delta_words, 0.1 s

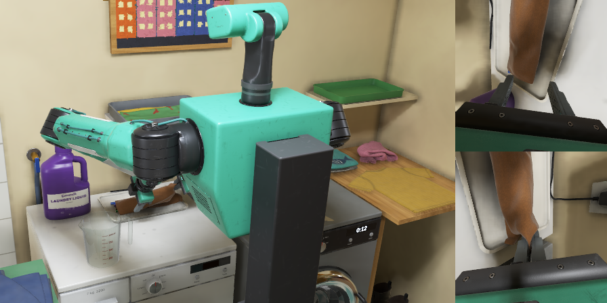R -153 909 1865, -44 67 59, -41 -74 53, 4. L -289 912 1740, -36 78 51, 37 62 -69, 60. Base. Camera 991, 2 38 93, 100 -5 0

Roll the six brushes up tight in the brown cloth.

R up 1 tipaway 0 open 1 L right 1 away 1 tipaway 0 B500500500
